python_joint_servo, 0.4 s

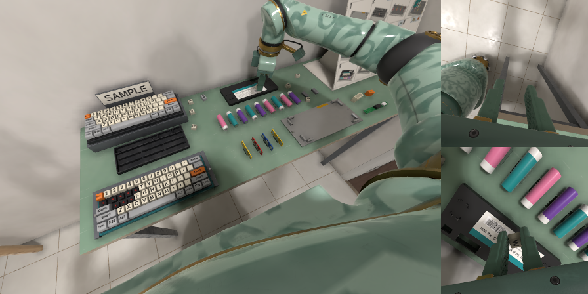R joints 89 55 -76 90 -136 113 121, 558 -351 58, 1 -1 -100, -82 57 -2, 17. L joints -20 74 48 127 142 -140 -9, 340 452 121, 0 0 -100, 100 1 0, 30. Torso joints 224. Base. Head -24 60. Camera 178 -27 440, 46 -20 -87, -40 -92 0
right.servo_j([1.558, 0.965, -1.329, 1.565, -2.369, 1.965, 2.113])
right.gripper.move(0.017)
left.servo_j([-0.345, 1.290, 0.840, 2.225, 2.474, -2.450, -0.148])
left.gripper.move(0.030)
torso.move(0.224)
base.move(0.000, 0.000, 0.000)
head.move(-0.414, 1.050)

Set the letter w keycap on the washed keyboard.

right.servo_j([1.613, 0.833, -1.434, 1.823, -2.336, 1.950, 1.674])
right.gripper.move(0.012)
left.servo_j([-0.345, 1.289, 0.840, 2.225, 2.474, -2.450, -0.149])
head.move(-0.413, 1.048)
